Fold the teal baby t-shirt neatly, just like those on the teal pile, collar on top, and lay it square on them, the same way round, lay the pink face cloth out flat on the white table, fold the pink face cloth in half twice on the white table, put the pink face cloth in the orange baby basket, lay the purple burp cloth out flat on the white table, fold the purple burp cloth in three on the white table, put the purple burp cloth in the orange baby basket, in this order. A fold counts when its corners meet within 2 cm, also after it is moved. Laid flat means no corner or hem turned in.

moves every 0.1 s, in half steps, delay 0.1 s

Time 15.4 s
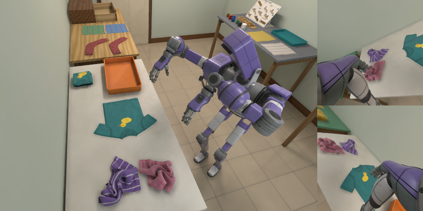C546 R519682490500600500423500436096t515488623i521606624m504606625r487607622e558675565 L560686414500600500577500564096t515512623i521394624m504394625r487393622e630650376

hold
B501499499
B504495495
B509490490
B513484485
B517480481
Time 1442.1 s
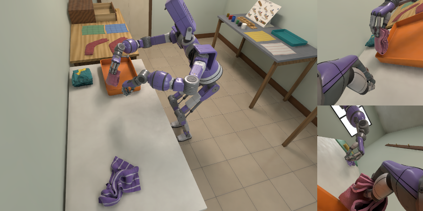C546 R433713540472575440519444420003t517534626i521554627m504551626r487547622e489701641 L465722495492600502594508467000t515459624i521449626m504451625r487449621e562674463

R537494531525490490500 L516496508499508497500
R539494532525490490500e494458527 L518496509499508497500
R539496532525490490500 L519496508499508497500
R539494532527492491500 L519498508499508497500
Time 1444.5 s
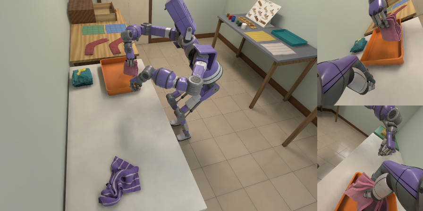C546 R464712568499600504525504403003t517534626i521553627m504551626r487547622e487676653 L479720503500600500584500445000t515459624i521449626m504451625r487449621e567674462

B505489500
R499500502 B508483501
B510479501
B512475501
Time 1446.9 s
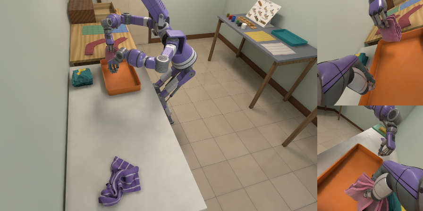C546 R416712619499600503526504403003t517534626i521553627m504551626r487547622e439676705 L432720555500600500584500446000t515459624i521449626m504451625r487449621e520674515

hold
hold
hold
hold
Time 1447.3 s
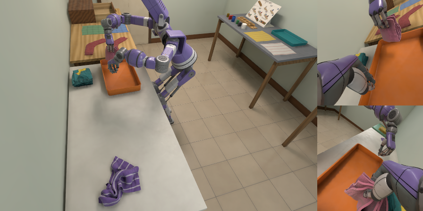C546 R416712619499600504526504403003t517534626i521553627m504551626r487547622e439676705 L432720555500600500584500446000t515459624i521449626m504451625r487449621e520674515

hold
hold
hold
hold
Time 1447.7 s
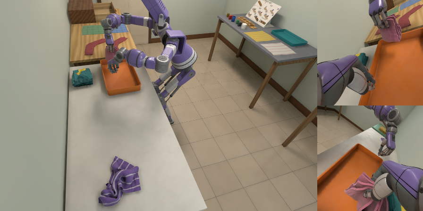C546 R416712619499600504526504403003t517534626i521553627m504551626r487547622e439676705 L432720555500600500584500446000t515459624i521449626m504451625r487449621e520674515

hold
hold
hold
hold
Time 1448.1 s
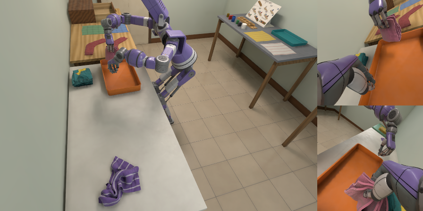C546 R416712619499600504526504403003t517534626i521553627m504551626r487547622e439676705 L432720555500600500584500446000t515459624i521449626m504451625r487449621e520674515

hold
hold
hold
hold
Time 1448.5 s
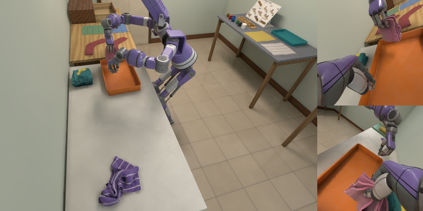C546 R416712619499600504526504403003t517534626i521553627m504551626r487547622e439676705 L432720555500600500584500446000t515459624i521449626m504451625r487449621e520674515

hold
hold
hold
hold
